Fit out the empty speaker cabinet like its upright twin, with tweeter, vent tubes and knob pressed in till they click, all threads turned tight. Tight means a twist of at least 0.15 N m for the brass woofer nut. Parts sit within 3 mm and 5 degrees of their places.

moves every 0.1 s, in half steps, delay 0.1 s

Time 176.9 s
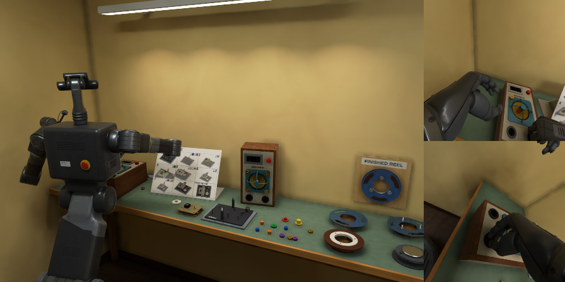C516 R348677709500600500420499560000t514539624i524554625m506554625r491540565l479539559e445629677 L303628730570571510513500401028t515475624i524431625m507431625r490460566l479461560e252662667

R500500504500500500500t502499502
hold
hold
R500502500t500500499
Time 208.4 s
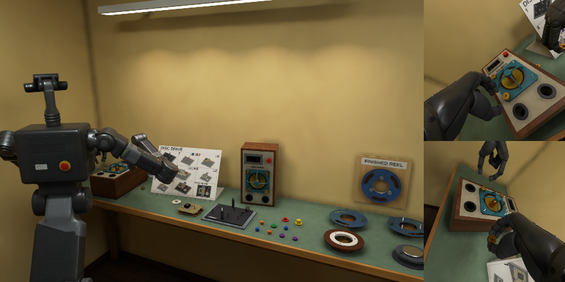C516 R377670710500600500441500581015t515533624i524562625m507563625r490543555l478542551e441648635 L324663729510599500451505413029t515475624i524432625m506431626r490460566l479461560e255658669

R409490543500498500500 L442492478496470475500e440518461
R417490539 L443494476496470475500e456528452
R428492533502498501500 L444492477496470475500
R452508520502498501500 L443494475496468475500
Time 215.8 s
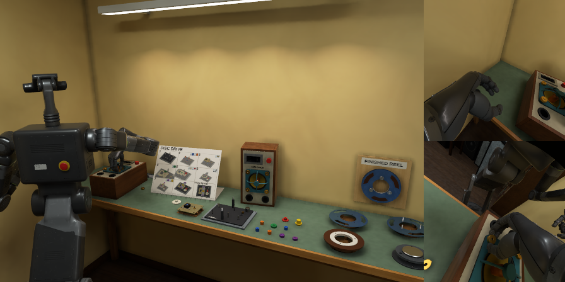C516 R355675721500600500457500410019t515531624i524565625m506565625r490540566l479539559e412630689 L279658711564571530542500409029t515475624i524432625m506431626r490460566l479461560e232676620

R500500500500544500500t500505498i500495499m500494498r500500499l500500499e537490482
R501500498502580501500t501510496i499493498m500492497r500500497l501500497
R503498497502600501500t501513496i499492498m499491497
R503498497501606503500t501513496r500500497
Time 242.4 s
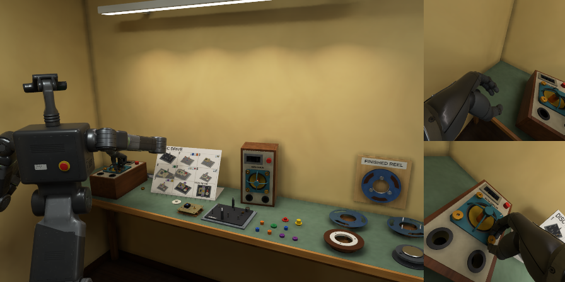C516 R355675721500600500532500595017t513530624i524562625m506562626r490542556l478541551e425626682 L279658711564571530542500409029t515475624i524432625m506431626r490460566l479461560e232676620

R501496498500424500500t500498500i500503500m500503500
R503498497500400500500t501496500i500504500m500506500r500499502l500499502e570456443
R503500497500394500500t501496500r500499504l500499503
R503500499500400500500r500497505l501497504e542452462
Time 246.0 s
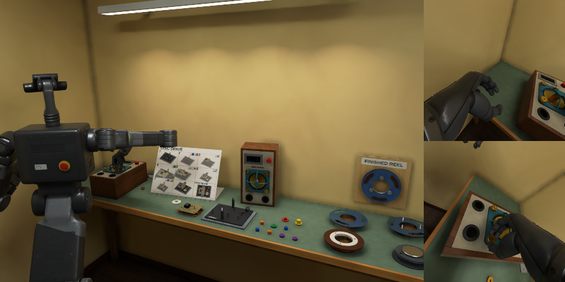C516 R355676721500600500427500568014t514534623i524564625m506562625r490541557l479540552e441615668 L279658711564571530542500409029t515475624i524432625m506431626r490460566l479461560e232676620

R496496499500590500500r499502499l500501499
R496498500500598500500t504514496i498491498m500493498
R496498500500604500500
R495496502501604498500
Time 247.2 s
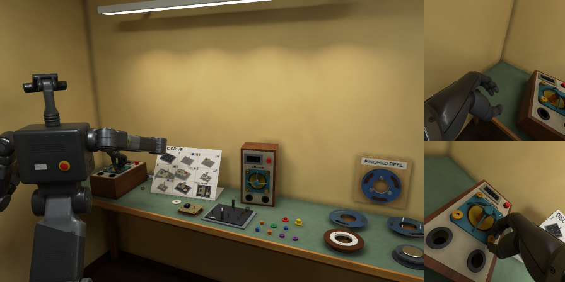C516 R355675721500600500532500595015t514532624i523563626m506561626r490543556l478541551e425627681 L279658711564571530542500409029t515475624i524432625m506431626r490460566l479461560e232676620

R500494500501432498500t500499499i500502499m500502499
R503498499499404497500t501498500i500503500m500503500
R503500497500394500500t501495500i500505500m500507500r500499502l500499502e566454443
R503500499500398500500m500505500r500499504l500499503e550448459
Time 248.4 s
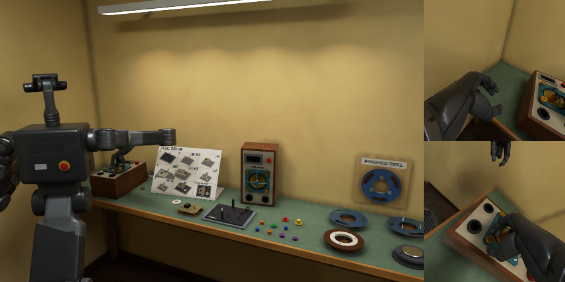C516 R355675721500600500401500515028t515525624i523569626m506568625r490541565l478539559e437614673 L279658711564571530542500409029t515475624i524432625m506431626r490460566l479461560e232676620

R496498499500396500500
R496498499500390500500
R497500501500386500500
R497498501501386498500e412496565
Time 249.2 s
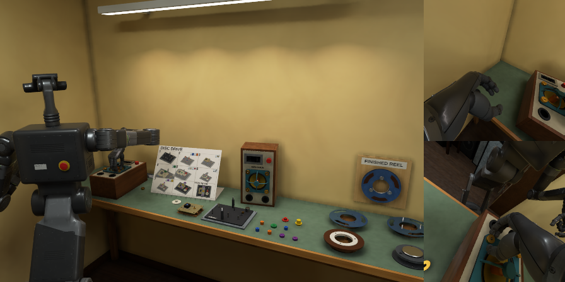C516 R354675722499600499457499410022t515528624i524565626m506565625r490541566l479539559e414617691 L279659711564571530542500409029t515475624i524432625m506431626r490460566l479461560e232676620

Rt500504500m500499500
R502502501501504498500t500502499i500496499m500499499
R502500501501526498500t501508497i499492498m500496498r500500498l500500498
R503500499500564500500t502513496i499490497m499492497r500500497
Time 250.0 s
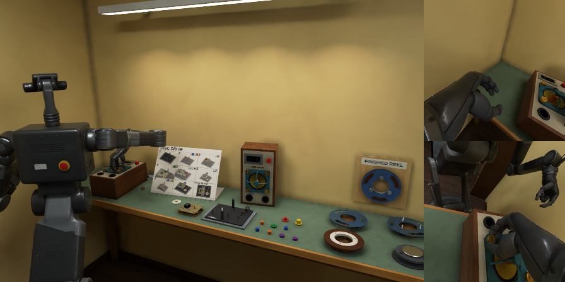C516 R355676721500600500410500456015t514533624i524563626m506562625r490540563l479539556e430617680 L279658711564571530542500409029t515475624i524432625m506431626r490460566l479461560e232676620

R503498499501598503500r500500497l500500498e556480446
R503498499501590503500l500500498
R501498498501584503500r500500497l500500498
R501498498501580503500
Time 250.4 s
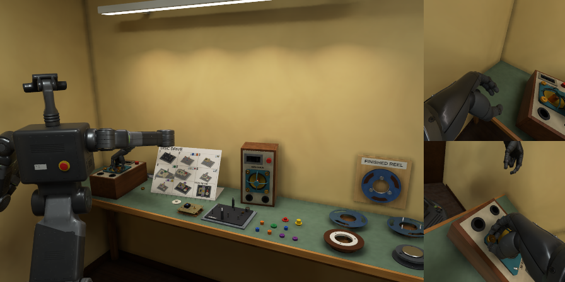C516 R355676721501600500403501523014t514533624i525563626m506562625r490540560l479540553e439614671 L279658711564571530542500409029t515475624i524432625m506431626r490460566l479461560e232676620

R499498497500576500500
R499498497500574500500r500501498l500501499
R499498497500578500500
R498498499500582500500t502512496i498491497m500494497l500501499
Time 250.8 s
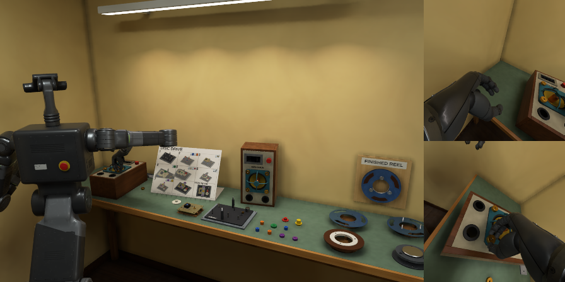C516 R355676721500600500430501571014t514533624i525563626m506562625r490541557l479540552e441615669 L279658711564571530542500409029t515475624i524432625m506431626r490460566l479461560e232676620

R498498499500588500500t503513496i498490497m500493497r499501499l500501499
R498498499502596501500
R497498501502602501500r499502499
R496498500500604500500
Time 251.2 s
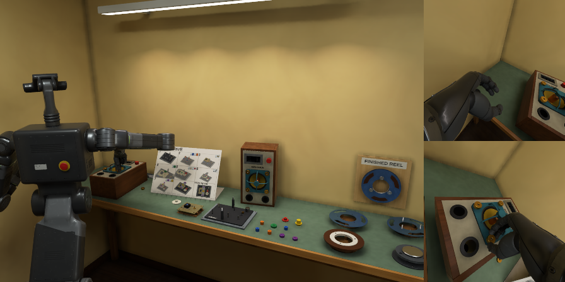C516 R355676721500600500479500598014t515532624i524562626m506561625r490542556l478541551e436621673 L279658711564571530542500409029t515475624i524432625m506431626r490460566l479461560e232676620

R497496501500578500500
R497498501500538500500
hold
hold
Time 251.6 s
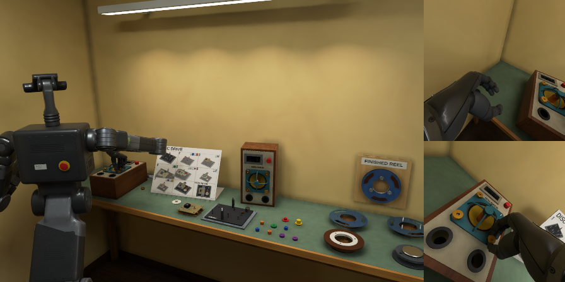C516 R355676721500600500533500594015t514532624i524561625m506561625r490543556l478542551e425628681 L279658711564571530542500409029t515475624i524432625m506431626r490460566l479461560e232676620

R497494501t502511497i499494498m500496499
R497492501500498500500t501503499i500498499m500499499
R497492501500484500500t500499500i500501500m500501500
R500492500500464500500t500499500i500501500
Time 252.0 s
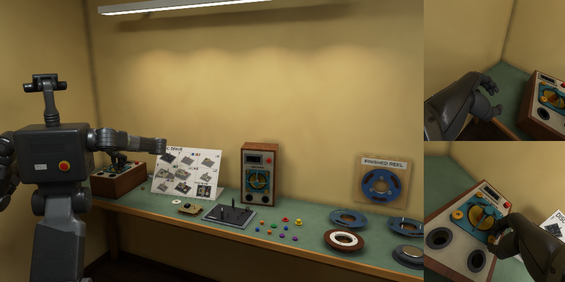C516 R355676721500600500533500595015t514531624i525562625m506561625r490543556l478542551e424628681 L279658711564571530542500409029t515475624i524432625m506431626r490460566l479461560e232676620

R501494498500432500500t500499500i500503500m500502500e554464465
R503498499500406500500t500498500i500503500m500503500
R503498499500398500500t500495500i500506500m500505500r500499502l500499501
R503500497500398500500t501496500m500505500r500498504l500499504e548452456
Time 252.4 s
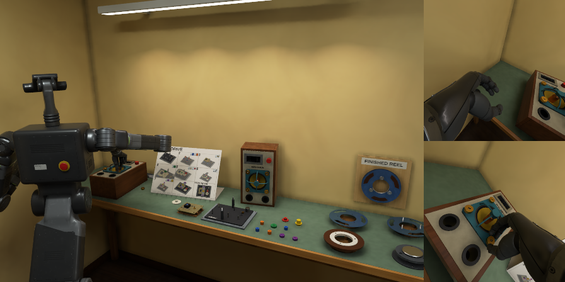C516 R354675721500600500488500599020t514529624i525564625m506563625r490543556l478542551e434622675 L279658711564571530542500409029t515475624i524432625m506431626r490460566l479461560e232676620

R503500499500406500500i499503500r501497505l500499503
R501498503500416500500r500499506l501499505
R499498502499424502500
R499498502499426502500r500500504l500500503
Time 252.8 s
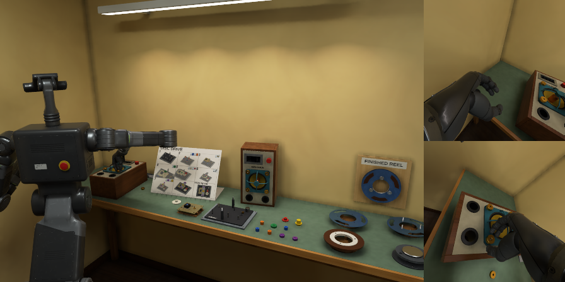C516 R355675721501600500428501569028t515525624i524568625m506568625r490540561l478540555e441614669 L279658711564571530542500409029t515475624i524432625m506431626r490460566l479461560e232676620

R501498503502424501500l500500502
R499500502502424501500r500500502l500500502
R500500500500416500500
R498498499500406500500r500500501
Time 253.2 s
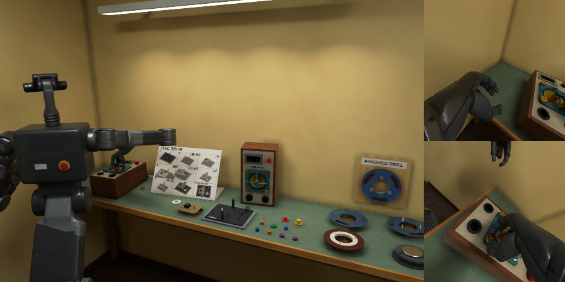C516 R355675721500600500402500522028t515525624i524568625m506568625r490540565l478540558e439613671 L279658711564571530542500409029t515475624i524432625m506431626r490460566l479461560e232676620

R496498500500396500500l501499501
R496500500500390500500
R496500499501386498500
R498498499501386498500e414496564
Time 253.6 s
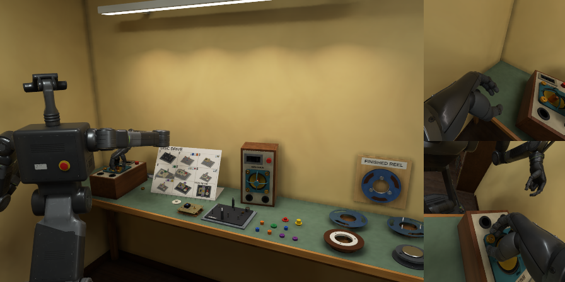C516 R355675721499600500413500451028t515525624i524568625m506568625r490540566l479539560e427617682 L279658711564571530542500409029t515475624i524432625m506431626r490460566l479461560e232676620

R498498499501412498500t500505500i500495500m500496500
R500500500501456498500
R501504498i500495500m500496500
Rt500504500i500499500m500496500
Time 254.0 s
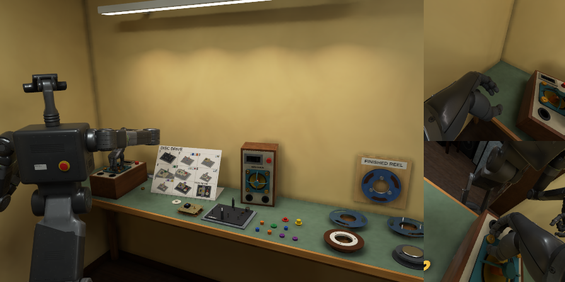C516 R354675722499600500456499410022t515528624i524565626m506565625r490540566l479539560e414617691 L279659711564571530542500409029t515475624i524432625m506431626r490460566l479461560e232676620

R503504499t500504500m500501500
R502502501501502498500t500504500
R500500500500526500500t500505499i499495499m500497499r500500499l500500499
R501498498500566500500t501511496i499491497m500491497r500500497l500500498
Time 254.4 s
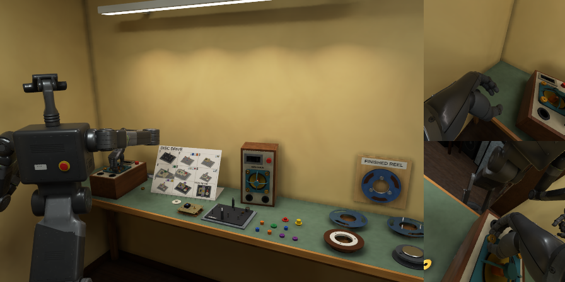C516 R355676722500600500456500410018t515532625i524565626m506565625r490540566l479539560e414617691 L279658711564571530542500409029t515475624i524432625m506431626r490460566l479461560e232676620

R503498497500592500500t501508497i499492498m500493498l501500497e571500452
R503498499500602500500t501510497m500494498r500500497
R503498499501604503500t502511496i499492498m500494498r500500497l501501497
R503498499501604503500t503513495i498491497m500493497r500500497e568486438
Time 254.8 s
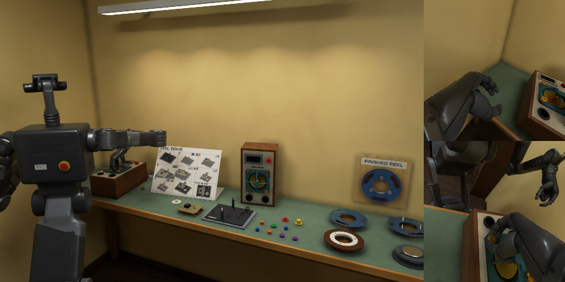C516 R355676721501600500414501449015t514533624i524563625m506563625r490540563l479539557e426617683 L279658711564571530542500409029t515475624i524432625m506431626r490460566l479461560e232676620

R501496498501598503500t503515495i498490497m500492497r500500497l500500498
R500496500502590501500t503516495r500500497l500500498
R498496499502582501500l500500498
R498496499500578500500t502514495i498491497m500493497r500501497l500501498
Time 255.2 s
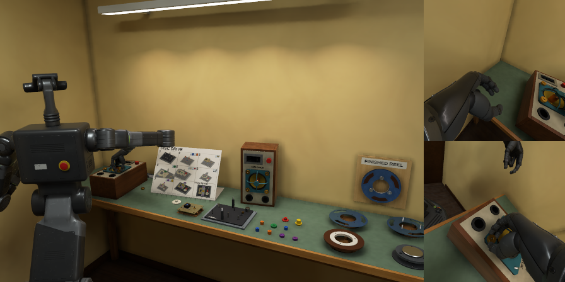C516 R355676721500600500401500517014t515534623i524563625m506562625r490540560l479539554e438615672 L279658711564571530542500409029t515475624i524432625m506431626r490460566l479461560e232676620

R498496499499576502500t502512496m500494498l500501498
R498498499499574502500t502514495
R498498499500578500500t503512496i498492498r499501499l500501499
R498496499500580500500t503511496m500495498
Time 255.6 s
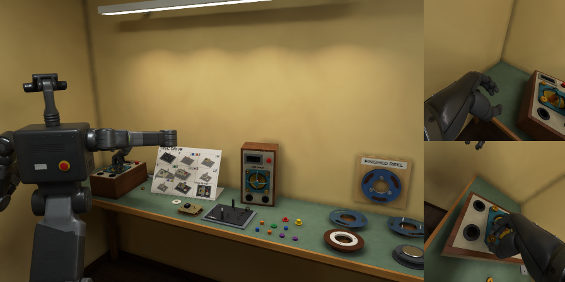C516 R355676721500600499430500571014t515534624i524563625m506562625r490541557l479541552e441615668 L279658711564571530542500409029t515475624i524432625m506431626r490460566l479461560e232676620

R497496501500590500500t503510497i498493498r500501499l500501499
R497498501500598500500t503511497r500502499
R497496501502602501500
R499496502500604500500t505513496i498493498m500494498e427540558
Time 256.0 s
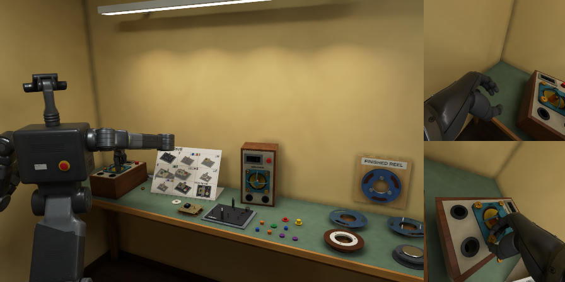C516 R355676720500600499489500599014t514533624i524562625m506562625r490542556l478542551e432624676 L279658711564571530542500409029t515475624i524432625m506431626r490460566l479461560e232676620

R499496502500576500500t505516495i498492497m500493497
R499496502501536498500t504517494i498491497
hold
Rt505518494
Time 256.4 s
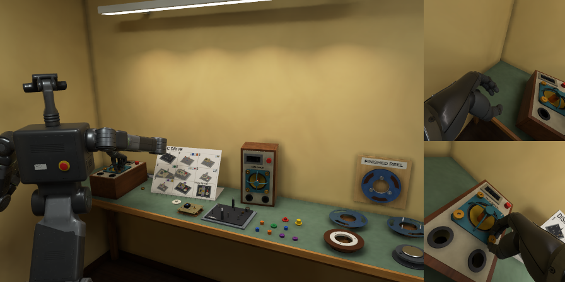C516 R354676721500600500532500595014t514533624i524561625m506562625r490543556l478542550e425628681 L279658711564571530542500409029t515475624i524432625m506431626r490460566l479461560e232676620

Rt505517494i499492497
Rt502508498i499496499m500497499
R501492503t499500500i499500500m500501500
R501492503500490500500t500499500i499501500
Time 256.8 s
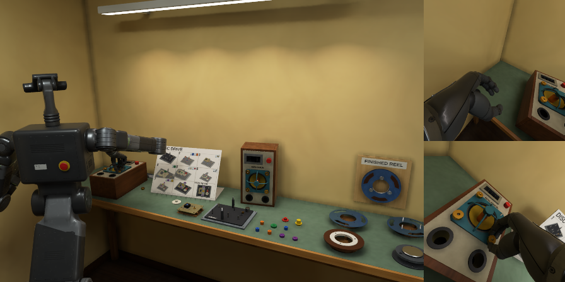C516 R354676721500600500533500594015t514532624i524562625m506562625r490543556l478542550e424628681 L279658711564571530542500409029t515475624i524432625m506431626r490460566l479461560e232676620

R500492500500476500500t500499500i500502500m500502500
R501498498498448499500t500499499i500503500m500503500
R503500499498416499500t500498499i500504500m500504500e564462454
R503500497500396500500t500497500i500504500
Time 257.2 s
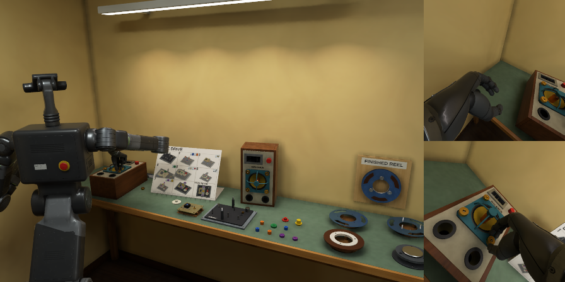C516 R354675721500600499506501600020t514530624i523564625m506565625r490543556l478542550e428625679 L279658711564571530542500409029t515475624i524432625m506431626r490460566l479461560e232676620

R503498497500392500500t500497500m500502500
R503498499500400500500r500498504l500499503e538450467
R501498503501412503500t501498500m500501500r500499504
R499498502501422503500r500498507l501498506
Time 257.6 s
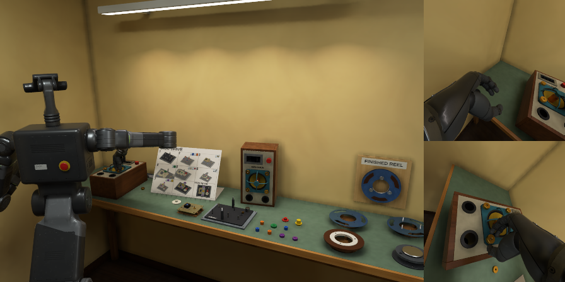C516 R355675721501600500438501578026t514526624i524568625m506567625r490542558l478541552e440616669 L280658711564571530542500409029t515475624i524432625m506431626r490460566l479461560e232676620

R499500502499426502500l500499503
R499498502500426500500i500501500r500500504
R499498502500424500500r500500502l500500502
R499498502500420500500r500500502
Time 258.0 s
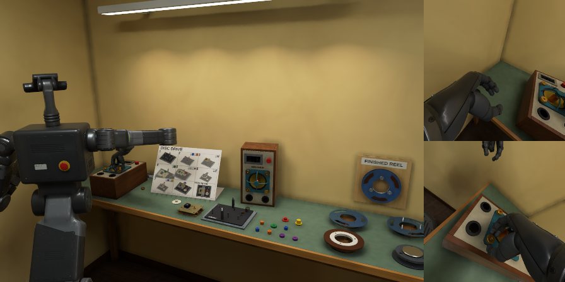C516 R355675721501600500406501534027t515526624i524568625m506568625r490541564l478540556e440612670 L279658711564571530542500409029t515475624i524432625m506431626r490460566l479461560e232676620

R497498501500414500500
R498500499500408500500r500500502l500500502
R496500499500398500500
R496500499500412500500t500503500i500495500m500496500l501499502
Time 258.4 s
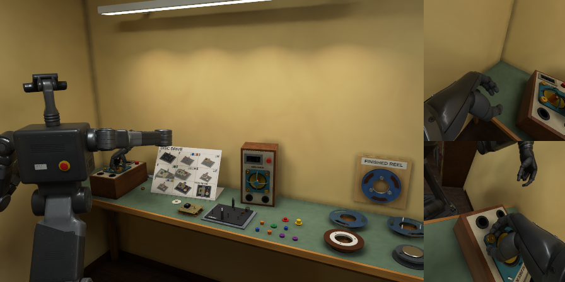C516 R355675721500600500404500471028t515526624i524569625m506568625r490541566l478540558e433615677 L279658711564571530542500409029t515475624i524432625m506431626r490460566l479461560e232676620

R497500501500452500500t500509500
R500502500i500495500m500496500
R503504499t500503501i500500499m500496501
Rt500497501i500500499m500496501
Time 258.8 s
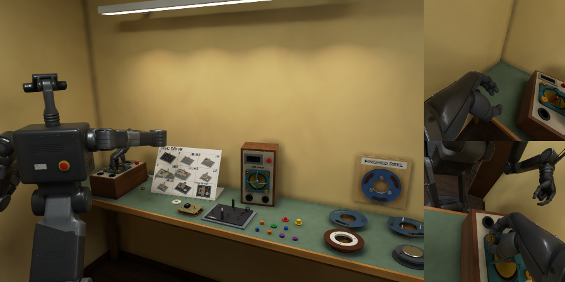C516 R355675722500600500418500443018t514532624i524565626m506564625r490541566l479539560e425617684 L279658711564571530542500409029t515475624i524432625m506431626r490460566l479461560e232676620

R501502498500502500500t501508497i499494498m500496498r500500499l500500499
Rt503521492i498487497m500491495r500500497l500500497
R503500499501502498500t504532485i498482495m499486492l501500497
R501500498501512498500t503524490i498487496m499489495r500500497
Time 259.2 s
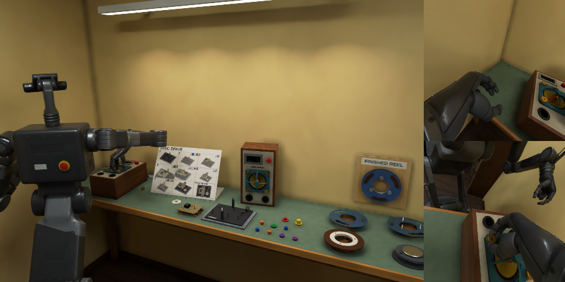C516 R355676721500600500417500444014t515534623i524563625m506562625r490541564l479539558e425617684 L279658711564571530542500409029t515475624i524432625m506431626r490460566l479461560e232676620

R501498498500532500500t502519493i498489497m500491496r500500497l501501497
R501498498500548500500
R501498498502556501500t504522491i497487496m500491496r500500497
R501498498502556501500t505521492r500500497l500500498e539488465
